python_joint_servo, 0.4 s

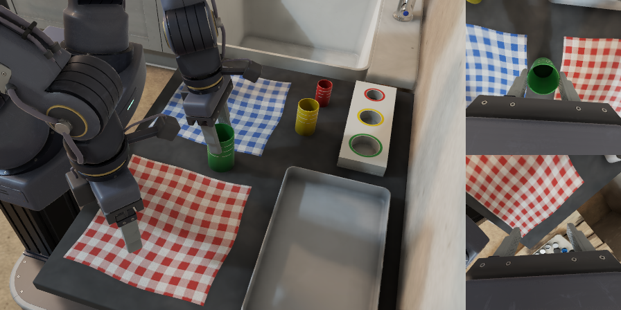R joints 9 7 3 116 -24 57 -43, 363 -290 144, 0 0 -100, 77 -64 -1, 81. L joints -39 42 -2 106 -34 40 63, 417 -25 75, 19 0 -98, 1 -100 0, 50. Torso joints 515. Base. Camera 630 -592 676, -21 65 -73, 95 31 0
right.servo_j([0.157, 0.130, 0.047, 2.024, -0.423, 0.994, -0.746])
right.gripper.move(0.081)
left.servo_j([-0.680, 0.732, -0.042, 1.850, -0.593, 0.704, 1.104])
left.gripper.move(0.050)
torso.move(0.515)
base.move(0.000, 0.000, 0.000)

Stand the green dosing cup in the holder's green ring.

right.servo_j([0.157, 0.131, 0.047, 2.023, -0.424, 0.994, -0.746])
left.servo_j([-0.630, 0.687, -0.020, 1.766, -0.560, 0.807, 1.000])
left.gripper.move(0.045)
